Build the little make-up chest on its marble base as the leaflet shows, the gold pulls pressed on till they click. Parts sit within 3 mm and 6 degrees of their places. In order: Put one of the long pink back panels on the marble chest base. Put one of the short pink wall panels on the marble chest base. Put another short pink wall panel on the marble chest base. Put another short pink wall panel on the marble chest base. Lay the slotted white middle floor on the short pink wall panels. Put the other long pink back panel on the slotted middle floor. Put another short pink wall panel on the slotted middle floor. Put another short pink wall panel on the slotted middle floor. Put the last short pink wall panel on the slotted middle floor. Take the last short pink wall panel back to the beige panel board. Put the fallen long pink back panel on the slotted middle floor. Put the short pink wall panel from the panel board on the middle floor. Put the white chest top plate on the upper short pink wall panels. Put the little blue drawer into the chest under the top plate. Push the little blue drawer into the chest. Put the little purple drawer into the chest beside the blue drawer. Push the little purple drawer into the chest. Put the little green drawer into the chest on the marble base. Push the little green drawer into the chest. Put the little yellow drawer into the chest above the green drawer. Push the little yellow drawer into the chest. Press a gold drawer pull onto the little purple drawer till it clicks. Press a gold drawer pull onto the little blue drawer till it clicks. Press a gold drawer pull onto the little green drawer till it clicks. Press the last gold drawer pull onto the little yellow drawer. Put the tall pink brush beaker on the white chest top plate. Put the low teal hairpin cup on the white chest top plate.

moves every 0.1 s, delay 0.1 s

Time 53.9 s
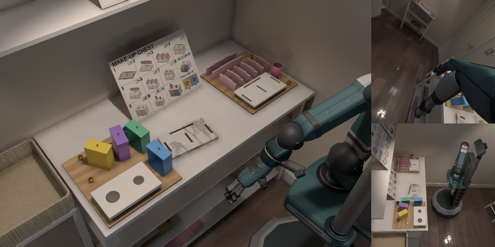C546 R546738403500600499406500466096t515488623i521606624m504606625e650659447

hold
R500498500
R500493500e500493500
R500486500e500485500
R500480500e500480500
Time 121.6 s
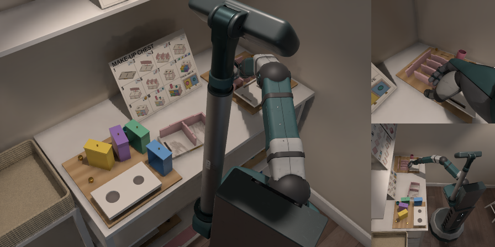C546 R548765580448582525562516577022t515529624i521565626m504565625e565673468

B553503550
R500499500 B546502545
R500499500 B538502536
B529501527
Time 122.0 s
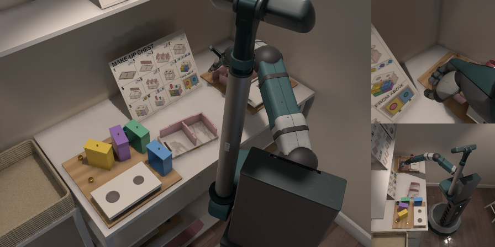C546 R528766597445582516549516586022t515529624i521565626m504565625e562673488

R501499499 B519501518
R502499499 B509501508
hold
hold
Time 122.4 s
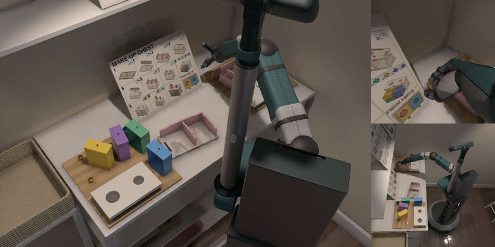C546 R521765603444582513544516589022t515529624i521565626m504565625e561673496

hold
hold
hold
hold
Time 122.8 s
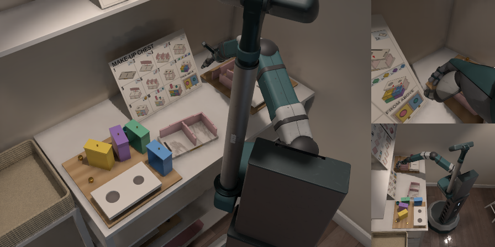C546 R521765602444582513544516589022t515529624i521565626m504565625e561673496

hold
hold
hold
R508501503500501500500 B500500500
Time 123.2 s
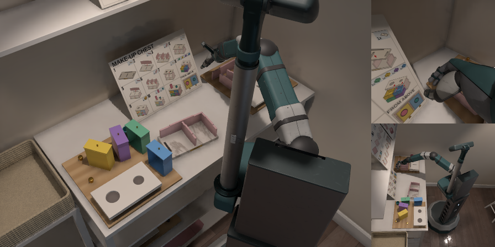C546 R521765602444582513544516589022t515529624i521565626m504565625e561673496

R518503508499503500500
R533505515498505499500
R548507521497507498500
R563509525496508498500
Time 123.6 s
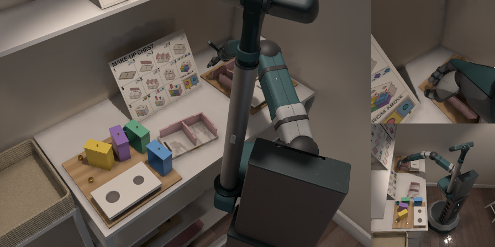C546 R531767607446583515549517586022t515529624i521565626m504565625e564675498

R573511525496509498500
R573511522496510498500
R567509518497509499500
R556507512498507499500
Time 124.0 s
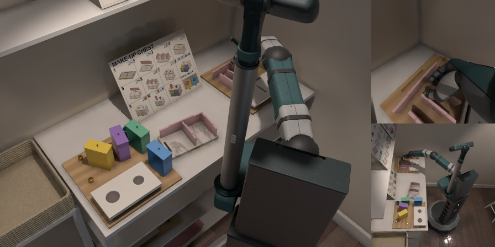C546 R561772617450585516560521577022t515529624i521565626m504565625e576685503

R544505508498505499500
R531504505499504499500
R520503503
R509501501500501500500
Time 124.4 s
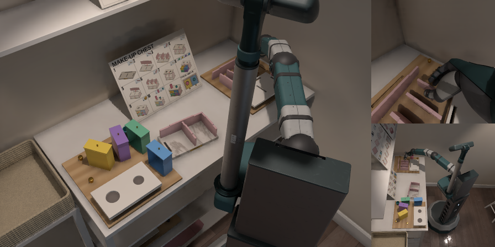C546 R578774621452586518566522572022t515529624i521565626m504565625e584693505

R503500500
hold
R501500500
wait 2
R500507500
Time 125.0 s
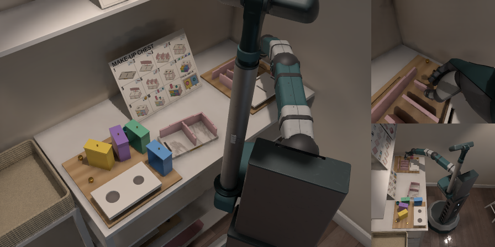C546 R580774621452586518567522571022t515529624i521565626m504565625e585694506

R500515500
R500522500
R500524500500500500500
R500520500
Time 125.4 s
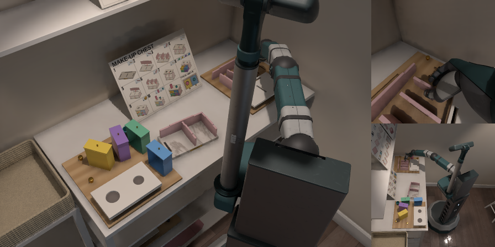C546 R580782621452586518566522571022t515529624i521565626m504565625e585698506

R500514500
R501506500
R501502500
hold
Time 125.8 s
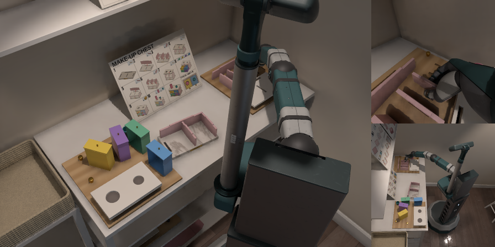C546 R580787621452586518567522571022t515529624i521565626m504565625e585703507

hold
Rt500504500i500494500m500495500
hold
Ri500494499m500495500
Rt500503500i500493499m500495500
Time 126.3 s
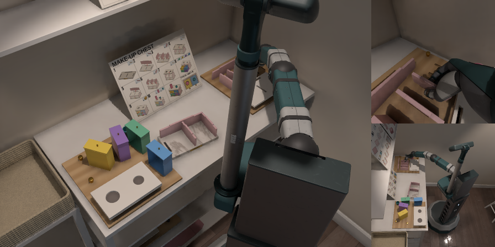C546 R580787621452586518567522571015t515531624i521561626m504562625e585703507

Rt500503500m500495500
Rt500503500i500496500m500495500
Rt500499500i500501500m500495500
Rt500501500i500499500m500499500
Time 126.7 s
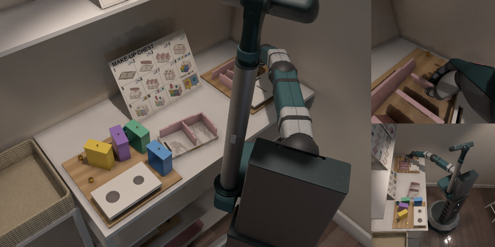C546 R580787621452586518567522571007t515534624i521556625m504556626e585703507

Rt500507499i500496499m500499499
Rt501514496i499492497m501497498
Rt501516494i499491496m501495497
Rt501514495i499491496
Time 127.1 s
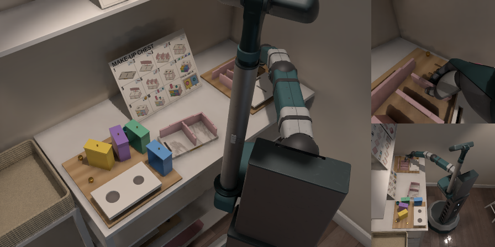C546 R580787621452586518567522571005t515535624i521555625m504556626e585703507

Rt501514495i500489496m500493497
hold
hold
R499493500
R500486500
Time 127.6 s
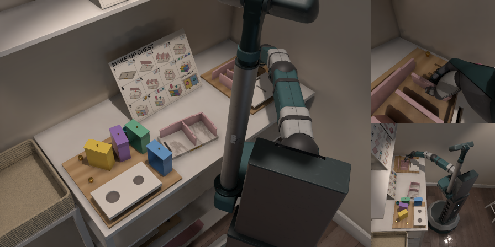C546 R580787621452586518567522571004t516536624i522554625m504555625e585703507

R500476499
R500468498
R500457495
R500449490
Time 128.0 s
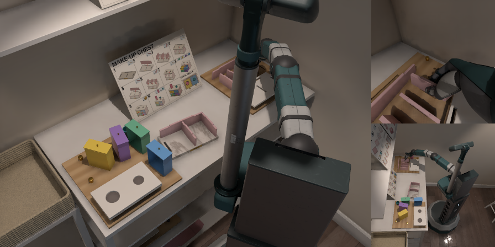C546 R580777621452586518567522571003t515536624i522554625m504555625e585695506

R500447483
R500450478
R500459479
R500468484
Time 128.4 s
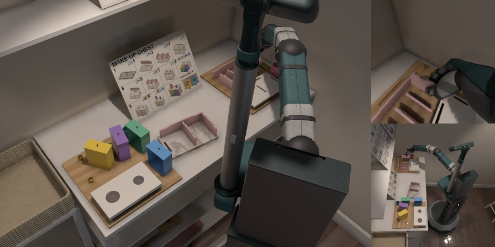C546 R580755614452586519567522571003t515536624i522554625m504555625e585673499

R500479490
R499487494
R499494497
hold
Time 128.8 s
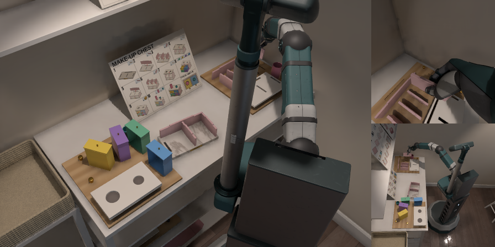C546 R580745609452586518567522571003t515536624i522554625m504555625e585664494

R500500500
hold
B499500499
B494500491
B485500476
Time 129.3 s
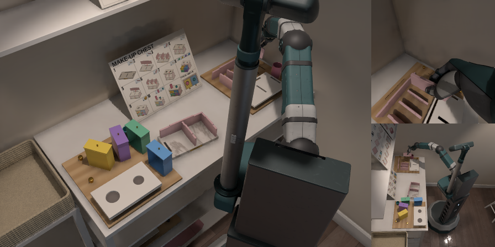C546 R580744608452586518567522571003t515536624i522554625m504555625e585663493

R501498498 B475501460
R502498498 B466502448
B460502441
B458502437
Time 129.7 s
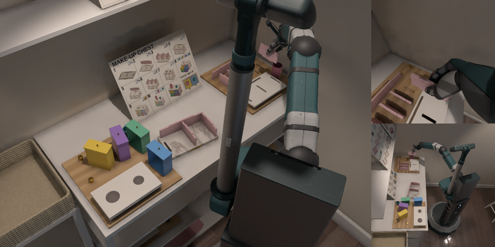C546 R600744597455586523575522563003t515536624i522554625m504555625e591663482

B458502436
B462502441
B469501451
B477501465
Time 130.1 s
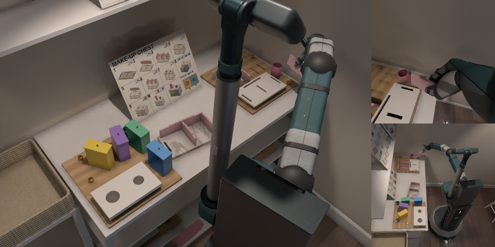C546 R627744573460586532585522547003t515536624i522554625m504555625e596663462

R500501501 B487500480
Rt502514495 B495500493
R500501502 B494500496
B487500491
